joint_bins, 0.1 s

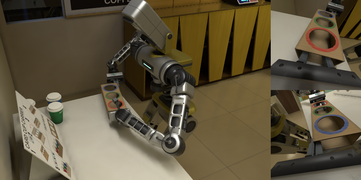R joints 90 126 -132 123 -40 61 -116, 163 -286 24, 20 87 -44, 97 -23 -1, 2. L joints 39 39 -72 120 84 -41 138, 277 -56 17, -14 -86 -49, -99 16 0, 40. Torso joints 346. Base. Camera 729 1030 854, -41 -76 -50, -88 47 0

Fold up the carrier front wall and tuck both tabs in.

128 128 129 128 128 128 128 0 128 128 128 128 128 128 128 93 128 128 128 128
